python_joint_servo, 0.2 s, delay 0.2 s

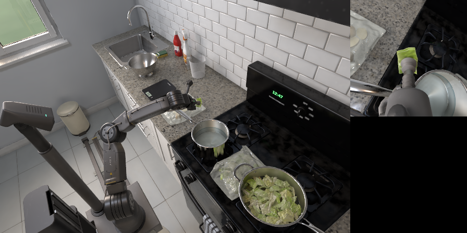R joints 110 -57 72 86 89 70 107, 635 163 1143, 73 20 -65, 55 -75 38, 0. Torso joints 372. Base. Camera 165 -585 1927, 28 66 -70, 85 -51 -14
arm.servo_j([1.918, -0.990, 1.258, 1.505, 1.554, 1.220, 1.863])
arm.gripper.move(0.000)
torso.move(0.372)
base.move(0.000, 0.000, 0.000)

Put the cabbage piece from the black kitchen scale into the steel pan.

arm.servo_j([1.917, -0.992, 1.257, 1.505, 1.554, 1.220, 1.865])
base.move(0.000, -0.103, 0.001)
